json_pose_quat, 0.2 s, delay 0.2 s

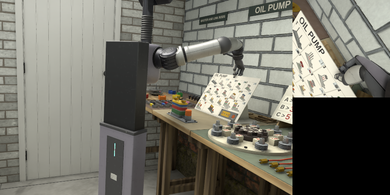R 571 -337 1108, -27 14 -95, 90 -30 -30, 0, tips 12 33 104, 17 44 106, 4 43 105, -10 41 102. Base. Camera -1070 -913 1203, 77 61 -16, 63 -78 6
{"arm": {"position": [0.571, -0.337, 1.108], "rotation": [0.138, -0.803, -0.575, 0.071], "gripper": 0.000, "thumb": [0.012, 0.033, 0.104], "index": [0.017, 0.044, 0.106], "middle": [0.004, 0.043, 0.105], "ring": [-0.010, 0.041, 0.102]}, "base": [0.000, 0.000, 0.000]}

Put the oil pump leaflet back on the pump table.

{"arm": {"position": [0.572, -0.337, 1.107], "rotation": [0.137, -0.803, -0.575, 0.070], "gripper": 0.006, "thumb": [0.012, 0.029, 0.104], "index": [0.018, 0.049, 0.106], "middle": [0.004, 0.047, 0.105], "ring": [-0.010, 0.045, 0.102]}}
